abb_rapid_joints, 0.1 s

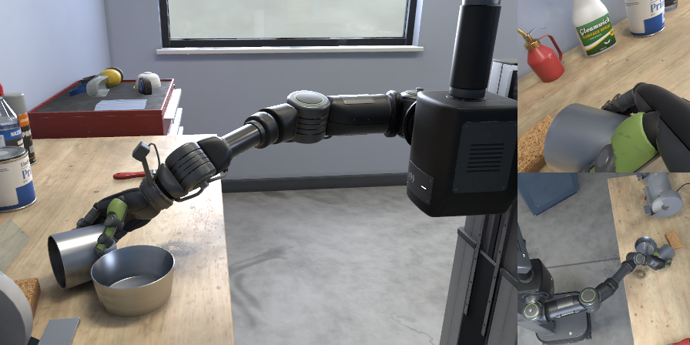R joints 93 1 76 46 56 45 -39, 731 96 56, 53 64 -56, 64 -73 -23, 77, tips 16 0 113, 25 91 112, 7 94 114, -11 96 112, -28 87 96. Torso joints 727. Camera 520 796 435, -10 -93 -35, -99 11 0
MoveAbsJ [93.3,1.1,76.2,46.1,56.0,45.3,-39.4], vmax, fine, tool0;
g_MoveTo 76.5;
Set_thumb [16.0,-0.4,113.2];
Set_index [25.0,91.1,112.3];
Set_middle [6.7,93.5,114.4];
Set_ring [-11.3,95.9,111.8];
Set_little [-28.2,86.7,96.0];
Set_torso [727.3];

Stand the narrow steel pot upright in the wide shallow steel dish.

MoveAbsJ [93.4,0.9,75.3,46.1,54.9,45.5,-39.1], vmax, fine, tool0;
g_MoveTo 62.1;
Set_thumb [17.5,42.1,109.2];
Set_index [23.8,73.8,113.9];
Set_middle [6.8,80.0,113.7];
Set_ring [-11.4,94.5,112.2];
Set_little [-28.0,85.6,96.6];
